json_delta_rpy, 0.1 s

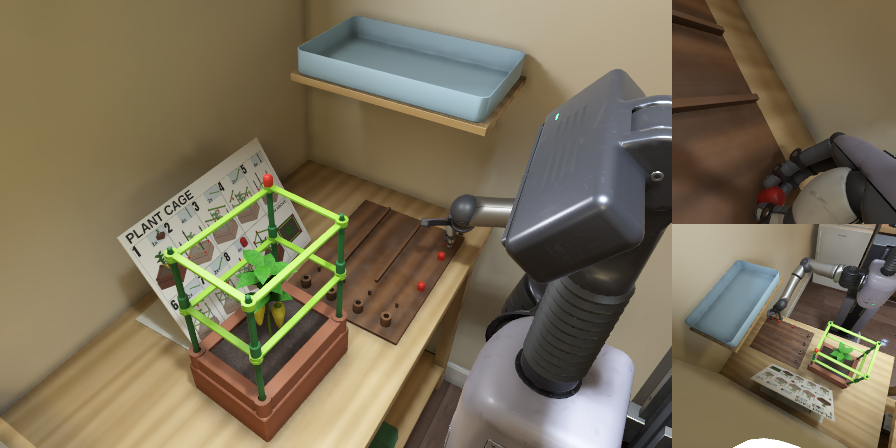R 328 -589 784, 0 0 -100, 32 -95 -1, 11, tips 13 26 104, 20 48 106, 6 50 106, -9 34 50. Base. Camera 87 392 1657, 39 -65 -65, -85 -52 1

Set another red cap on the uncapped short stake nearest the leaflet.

{"arm": {"position": {"x": 0.0, "y": 0.0, "z": 8.5}, "grip": 0.00}}
